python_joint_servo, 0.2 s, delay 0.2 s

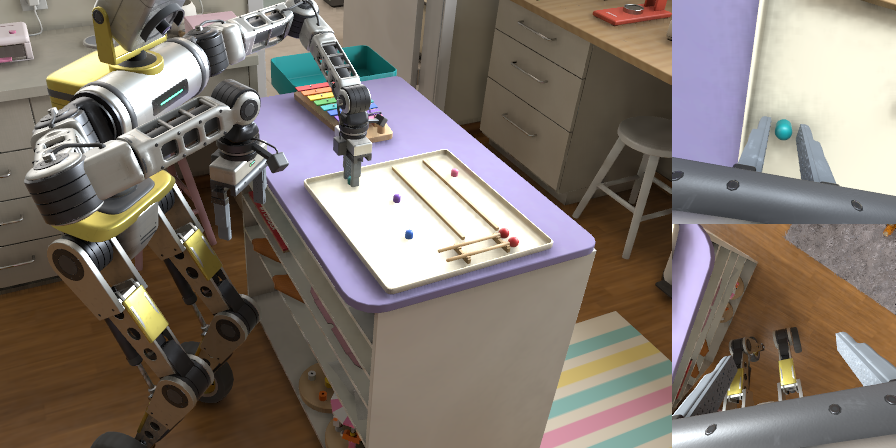R joints 111 50 -91 118 -71 97 -111, 363 -176 1018, 0 0 -100, 0 -100 0, 110. L joints 101 75 -123 115 -97 68 88, 358 347 800, 0 0 -100, 74 -67 0, 29. Torso joints 358. Base. Camera 902 -1056 1719, -31 76 -58, 92 40 2
right.servo_j([1.939, 0.865, -1.589, 2.054, -1.236, 1.690, -1.934])
right.gripper.move(0.110)
left.servo_j([1.761, 1.311, -2.154, 2.005, -1.694, 1.188, 1.534])
left.gripper.move(0.029)
torso.move(0.358)
base.move(0.000, 0.000, 0.000)

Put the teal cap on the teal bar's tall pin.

left.servo_j([1.762, 1.312, -2.152, 2.007, -1.693, 1.191, 1.533])
left.gripper.move(0.000)
